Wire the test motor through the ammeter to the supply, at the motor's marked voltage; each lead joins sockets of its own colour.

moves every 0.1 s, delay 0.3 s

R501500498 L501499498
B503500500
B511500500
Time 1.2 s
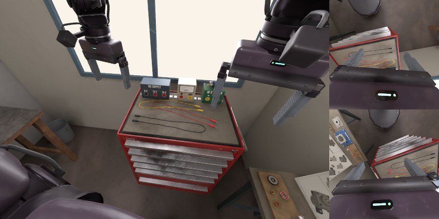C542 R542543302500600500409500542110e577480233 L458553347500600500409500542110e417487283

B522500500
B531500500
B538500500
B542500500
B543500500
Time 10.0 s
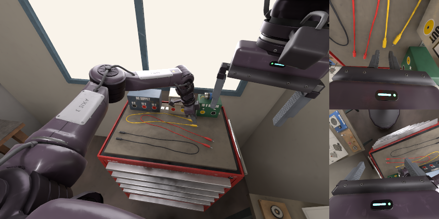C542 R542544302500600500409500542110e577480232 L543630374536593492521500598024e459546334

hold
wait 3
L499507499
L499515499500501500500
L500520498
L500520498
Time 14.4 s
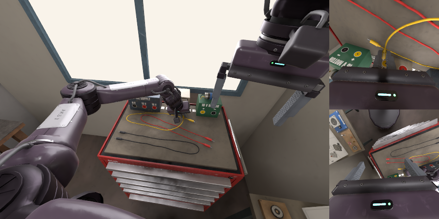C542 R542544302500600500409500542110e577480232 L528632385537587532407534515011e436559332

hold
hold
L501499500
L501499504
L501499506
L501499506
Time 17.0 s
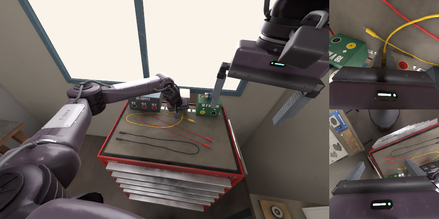C542 R542543302500600500409500542110e577480232 L529633392537587532407534513011e439559332

L499498497500500500540
L500498497501500500540
L500499498501500500533
hold
hold
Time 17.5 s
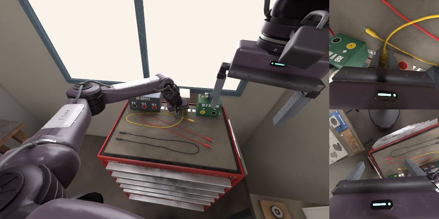C542 R542543302500600500409500542110e577480232 L528632392537587532407534513036e439559333

hold
hold
L500497497
L496490492500502501500
L493483485500505501500
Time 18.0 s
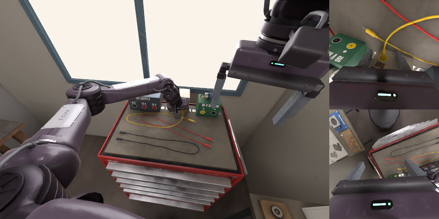C542 R542544302500600500409500542110e577480232 L528633392537587533407534513062e439560333

L494481480501512502500e489489499
L497483477501519504500e494487500
L502488478501523505500e501490501
L505494481502524505500e505492502
L507497483503524505500
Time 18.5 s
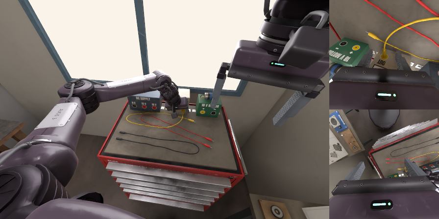C542 R542543302500600500409500542110e577480232 L526626386539588528409532526062e433555332

L507498484503524505500
L507498486503524504500
L507498488504525504500
L508499491504525503500
L509500494504524503500
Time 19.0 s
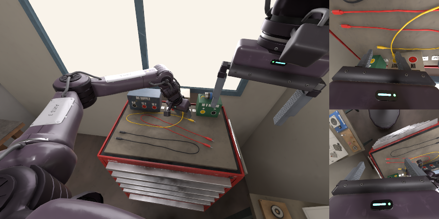C542 R542543302500600500409500542110e576480232 L529623376540591514428521566062e435551333

L510502498505524503500
L510502501506524502500e521492503
L510503503505524501500
L510504505505525501500
L510507506506524501500
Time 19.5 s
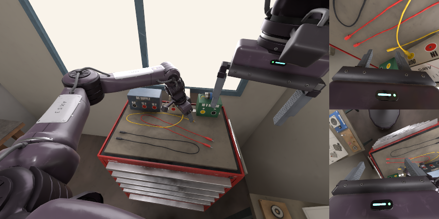C542 R542543302500600500409500542110e577480233 L534624374539592503466511593062e444548334

L509508507506522500500
L507508506504517500500
L505506504503511500500
L502503501
L500500499500501500500
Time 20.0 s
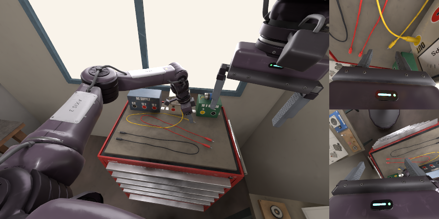C542 R542544302500600500409500542110e577480233 L539629378537593495510502599062e457547334

hold
hold
hold
hold
L500507498501500500504
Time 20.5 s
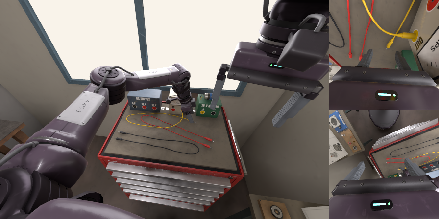C542 R542544302500600500409500542110e577480233 L540630379537593493517500599062e459547334

L500516498
L499521497
L500520498500501499500
L500517498
L500511498
L500505498
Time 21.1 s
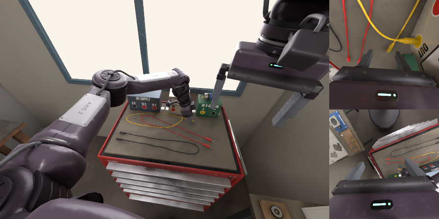C542 R542544302500600500409500542110e577480233 L540637379537593494517500598066e460552334

hold
L500499498
hold
L499499498500500500460
L499499498500500500460
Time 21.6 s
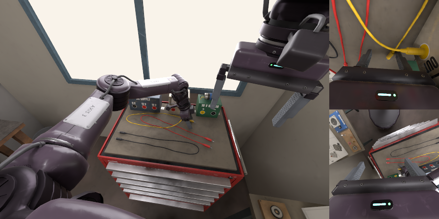C542 R542544302500600500409500542110e577480233 L540642379537593493518500598066e461554334

L500499498501500500460
hold
L500499499500500500460
L500499498499500500460
hold
hold
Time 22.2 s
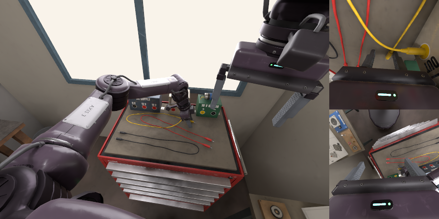C542 R542544302500600500409500542110e577480233 L540642379537593494518499598034e460554334

hold
hold
hold
hold
hold
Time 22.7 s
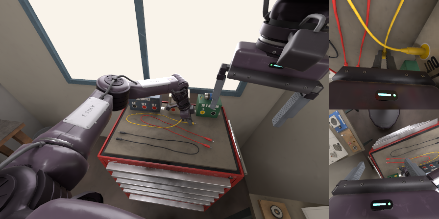C542 R542544302500600500409500542110e577480233 L540642379537593493518500598011e461554334

hold
L500491497500495500500
L500482494499490501500
L501475491497484501500e490490500
L503473488495480500500e490491502
L504477487494477499500e489497500
L505485487495476499500
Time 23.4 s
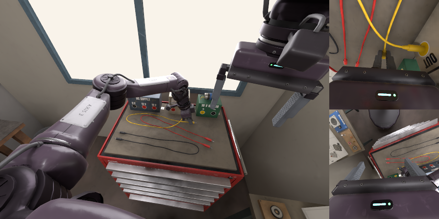C542 R542544302500600500409500542110e577481232 L540637377537593496507501600011e456551334

L506492487495477499500
L507495488495477498500
L508498490495476498500
L508498493495476497500
L509499496495476497500
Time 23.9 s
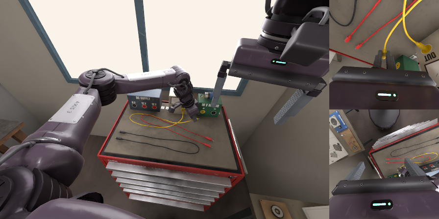C542 R542543302500600500409500542110e576480232 L543627371539592504464511593011e450551335

L509501500496476497500
L509502504497476496500e506507499
L509503507497476496500e508506499
L511504509497476495500e511508499
L512505512498477495500e516508499
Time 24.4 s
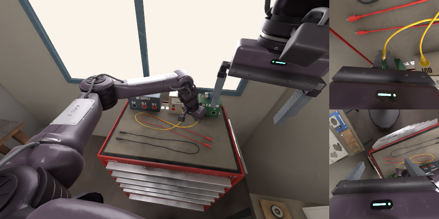C542 R542543302500600500409500542110e577480233 L548627370540591515427522565011e451556334

L513506516499477496500
L514507518499479496500
L512506516499484496500
L508503512500489497500
L504501505
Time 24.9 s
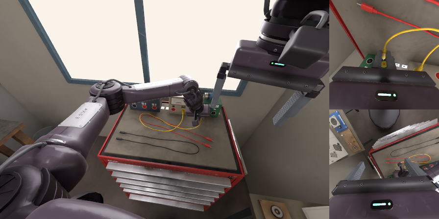C542 R542543302500600500409500542110e577480233 L554631378538588528408531526011e459560333

hold
L499499499500500500500
hold
L500499498
L500499499
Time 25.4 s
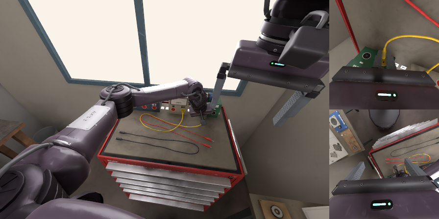C542 R542544302500600500409500542110e576480232 L557633382537587533407534513011e462562333

L500499502
L500499506
L501499507
L501499506
L501499506
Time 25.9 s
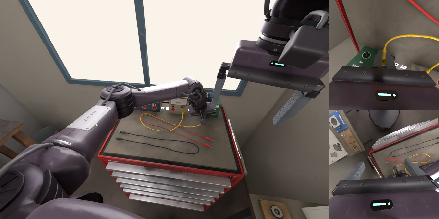C542 R542543302500600500409500542110e576480232 L557633384537587533407534513011e463562333

L501498508
L502499511
L502499512
L502499513
L502499513
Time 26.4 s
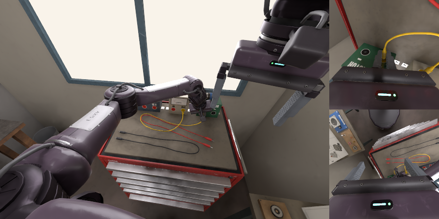C542 R542543302500600500409500542110e577480233 L558633389536588532407534513011e467561333

L502499514
hold
hold
hold
L502499509
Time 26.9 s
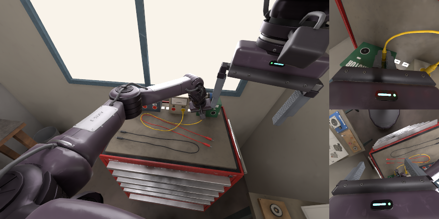C541 R543543303500600500409500542110e577481235 L559633392536588530407533513011e471561334

L501499505
L501498501
L500498497
L500498497
hold
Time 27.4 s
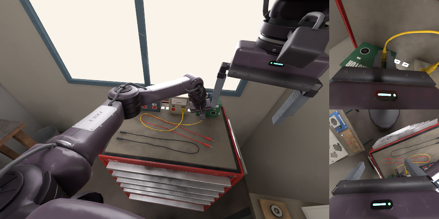C542 R543544303500600500409500542110e576480234 L558633390536588531407534513011e468561333

hold
hold
L500498497501500500513
hold
hold
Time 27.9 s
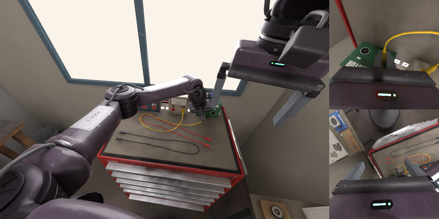C542 R542543302500600500409500542110e576480232 L558633389536587532407534513011e466562332

hold
hold
hold
L499499499
L496492493500502500500
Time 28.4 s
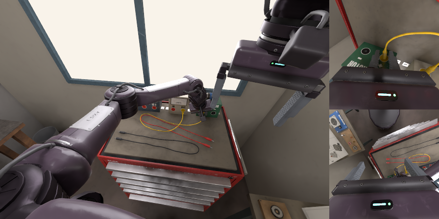C542 R542543302500600500409500542110e576480233 L558632388536587533407534513024e466562332

L492484486500506501500e489489504
L491481481500512502500e487487504
L493482479501518503500
L497488481501522504500
L501495484502524504500
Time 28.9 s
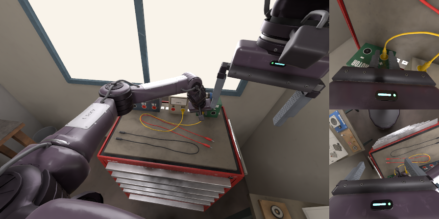C542 R542543302500600500409500542110e576480232 L555627383538588529408533522024e460558333

L502498486502524504500
L502498486502524504500
L502497485503524503500
L501497484503523503500
L501498484503523503500e509491500
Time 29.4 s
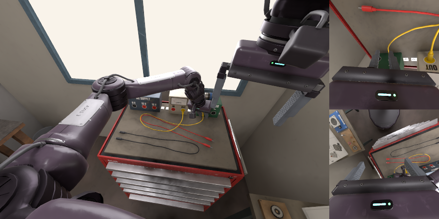C542 R542543302500600500409500542110e576480232 L555624375541590514425525562024e459554334

L501499484503524503500e510491499
L502499485504524502500e509493498
L502500485504524501500e509495500
L502501484504523501500e508494500
L501502484504523501500
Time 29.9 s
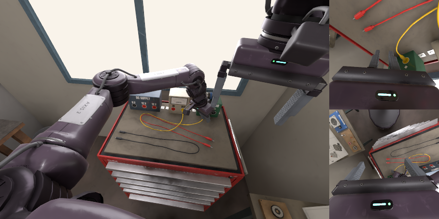C542 R542543302500600500409500542110e576480232 L556623367540591501460516590024e462549334

L501501483505524501500
L502501483505524500500
L502504483504524500500
L502504484504523500500
L502507485504522499500
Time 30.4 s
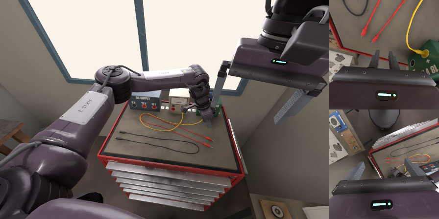C542 R542543302500600500409500542110e576480232 L557624359537592491505508600024e464546333

L501509486504521499500
L500508489503516499500
L500505492502511499500
hold
L499500498500501500500
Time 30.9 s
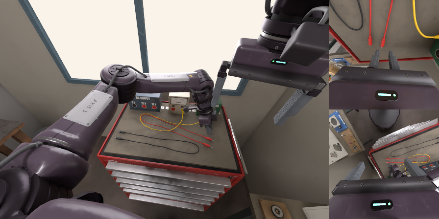C542 R542543302500600500409500542110e576480232 L558628352533593483543501590024e468545333

hold
hold
L500507499500500500500
L500515499500501500500
L500520499
L500521499
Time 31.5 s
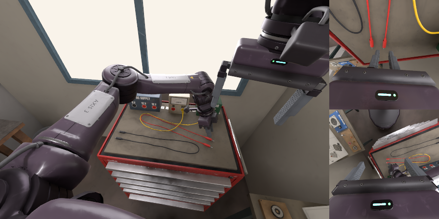C542 R542543302500600500409500542110e576480232 L559629351533593482548500588024e469546333

L499518498
L499511499
L499505499
hold
L500499498
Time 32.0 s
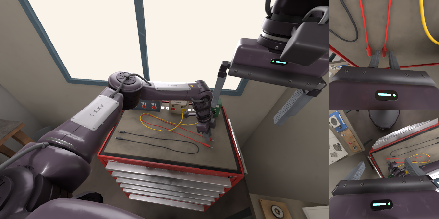C542 R542543302500600500409500542110e576480232 L559640351532593482549500587024e471552332

hold
L500499499500501500476
L499499499
hold
hold
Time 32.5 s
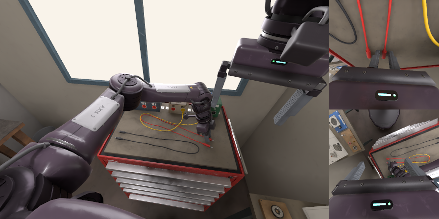C542 R542543302500600500409500542110e576480232 L559641351533593481549500587024e471552332

hold
hold
L499498499500499500500
L496489500500496500500e496492501
L491479502499492500500
L483474506497486501500
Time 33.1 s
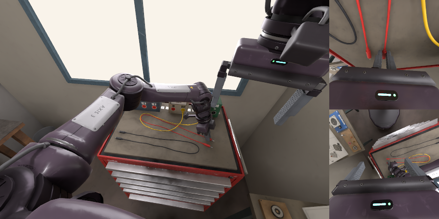C542 R542543302500600500409500542110e576480232 L559640351533593482549500587011e471552332

L475474509496480502500
L471479512496478501500
L468488513496477501500
L467495514496477501500
L467497514496477500500
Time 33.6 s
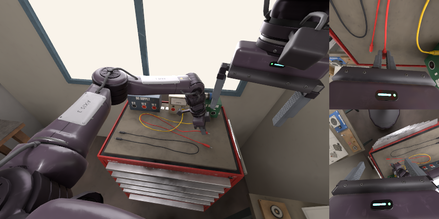C542 R542544302500600500409500542110e577480233 L548629356536593487521505598011e456548335

L467498514496476499500
L466498514496476499500e468503496
Re498501502 L466498514495477499500
L467499514496477499500
L466500514496477499500
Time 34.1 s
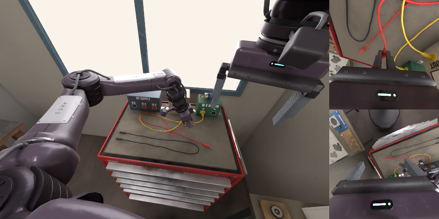C542 R542544302500600500409500542110e577481233 L530628364540592498475513596011e436551333

L465499515496477498500e472502489
L464501515497477498500e473500488
L465502515497476497500
L465502515498476497500
L464504515498477497500
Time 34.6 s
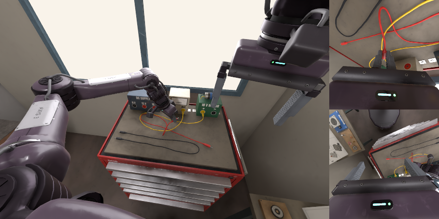C542 R542543302500600500409500542110e577480232 L510627373541591509436522574011e419552327

L467503518498477496500
L469504519498477496500
L474505522499477497500
L479506523499479497500
L486505518499484497500
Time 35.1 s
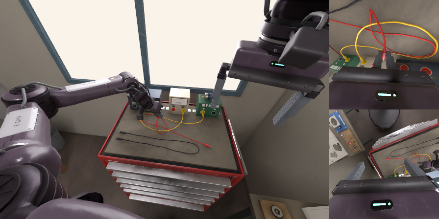C542 R542544302500600500409500542110e577480233 L491630383540588524412530537011e407554319

L492503512500490498500
L496501506501495500500
hold
hold
hold
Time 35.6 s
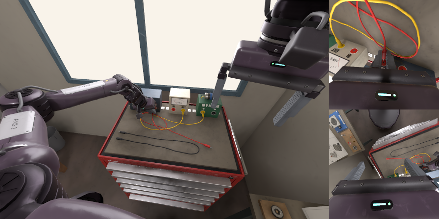C542 R543544302500600500409500542110e577480232 L484633393536587533407534512011e406556318

hold
L502499502
L502499506
L502499507
L502499505e507496506
L502498506e507498505
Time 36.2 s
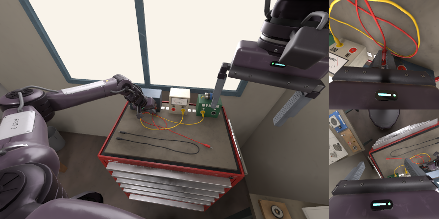C542 R543544302500600500409500542110e577480233 L484633394536587533407534513011e407556319

L501498508e508502505
L502498510e510500507
L503498512501500499500
L503498514
L503498517
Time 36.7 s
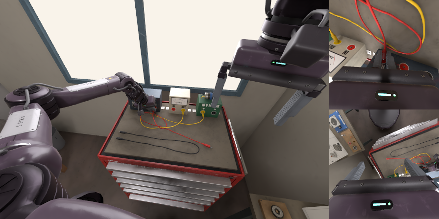C542 R543543302500600500409500542110e577480233 L485633398536588532407534513011e410555322

L503498515
hold
hold
L502498508
L501498504
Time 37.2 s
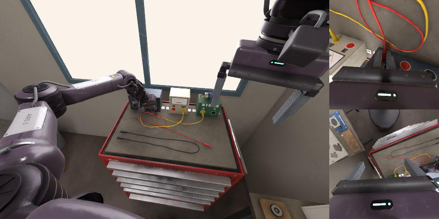C541 R543543303500600500409500542110e577480235 L485633401536588530407534513011e414555326

L501498500
L501498497
L501498497
hold
hold
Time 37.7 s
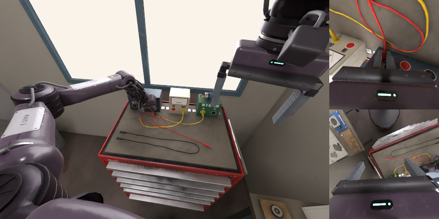C542 R543543303500600500409500542110e577480233 L485633399537588532407534513011e411555322

hold
L501498497500500500513
hold
hold
hold
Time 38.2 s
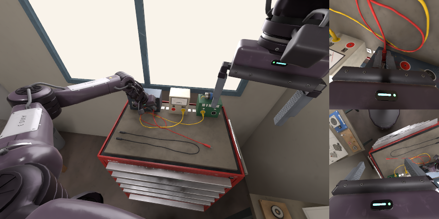C542 R543543302500600500409500542110e577480232 L485633399536587533407534513011e410555321

hold
hold
L499499498
L497492493500503501500
L495484486500506501500
L501481479501512502500
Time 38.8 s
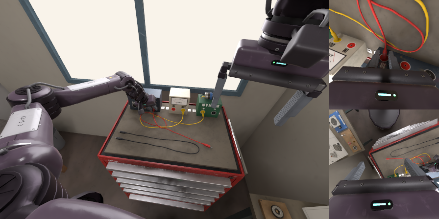C542 R542543302500600500409500542110e577480233 L485632399537587533407534513024e410555321

L511482474501518503500
L522488474501521504500
L529494477502523504500
L532498477502524504500
L531498477502524504500e519496512
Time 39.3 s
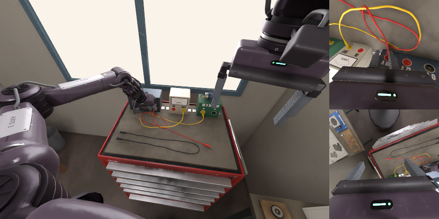C542 R543543302500600500409500542110e577480233 L487624389540588525411531534024e408552320

L531497477503524503500e520495513
L531497477503523503500e522494513
L532498475503523503500
L533498476504524502500
L533499476504524502500
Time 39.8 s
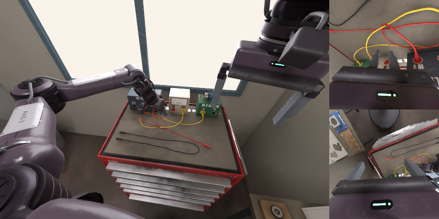C542 R542544302500600500409500542110e577481232 L504624377542590510434522572024e417551326

L533500476504523502500
L535501475504523501500
L535501474504524501500
L535502473504524501500e534496509
L535502473504523500500e534495507
